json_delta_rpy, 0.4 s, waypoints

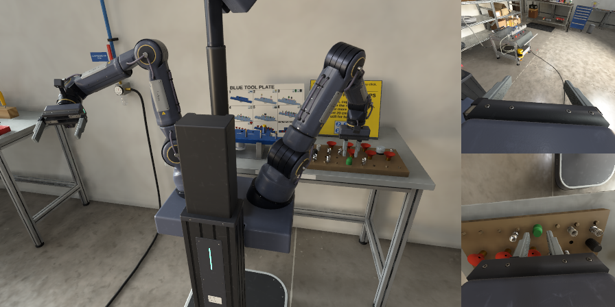R 348 -446 51, 0 0 -100, 0 100 0, 34. L -169 475 297, -86 -32 -41, -35 94 0, 110. Base. Camera -784 -235 608, 86 24 -46, 24 -97 -4

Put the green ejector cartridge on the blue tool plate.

{"right": {"position": {"x": 0.5, "y": -0.9, "z": -27.5}}, "left": {"position": {"x": 0.0, "y": -0.1, "z": 0.1}, "rotation": {"roll": -0.1, "pitch": 0.0, "yaw": 0.0}}, "base": {"forward": 0.0, "left": -0.2, "turn_left": 0.0}}
